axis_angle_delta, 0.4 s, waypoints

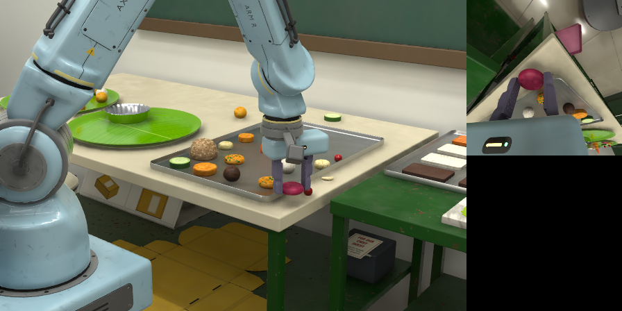R 427 -164 37, 0 0 -100, -87 49 -1, 40. Camera -417 -755 435, 73 60 -32, 63 -77 0

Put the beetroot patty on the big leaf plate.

position: 0.0 0.0 0.8; rotation: 0.82 0.56 0.09 0.1; gripper: 4.0
